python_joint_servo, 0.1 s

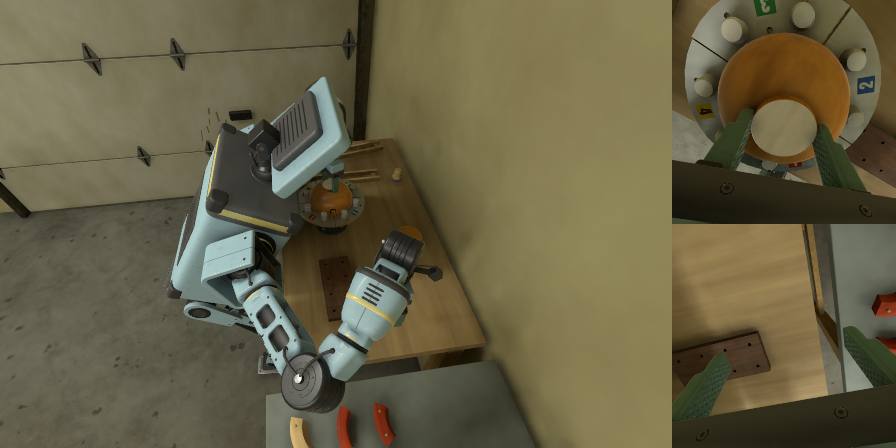R joints 140 70 -80 115 -73 111 -132, 420 -362 1025, 1 0 -100, 0 -100 0, 110. L joints 144 37 -81 131 118 -94 -61, 329 124 1006, 1 0 -100, 37 -93 0, 58. Torso joints 334. Base. Camera 225 -749 1769, 9 66 -74, 99 -14 0
right.servo_j([2.437, 1.224, -1.394, 2.001, -1.270, 1.936, -2.299])
right.gripper.move(0.110)
left.servo_j([2.519, 0.651, -1.419, 2.294, 2.054, -1.648, -1.073])
left.gripper.move(0.058)
torso.move(0.334)
base.move(0.000, 0.000, 0.000)

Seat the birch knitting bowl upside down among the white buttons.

left.gripper.move(0.072)
